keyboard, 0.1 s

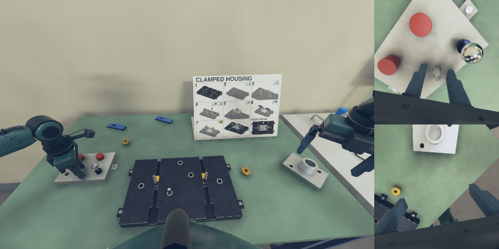R 380 316 230, 0 100 1, 81 1 -58, 110. L -395 465 288, 0 100 -1, 55 -1 -83, 36. Base. Head -3 40. Camera 503, 0 64 77, 100 0 0

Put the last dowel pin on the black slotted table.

L> x36
